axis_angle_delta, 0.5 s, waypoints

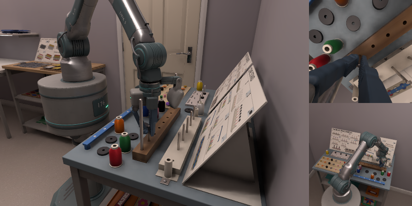R 535 -299 70, 0 0 -100, 87 50 0, 6. Base. Camera 716 -834 395, -27 89 -37, 95 30 1

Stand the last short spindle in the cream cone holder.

position: 0.0 0.0 1.5; rotation: 0.51 -0.25 -0.82 0.1; gripper: 0.0
base: 0.0 0.0 0.0
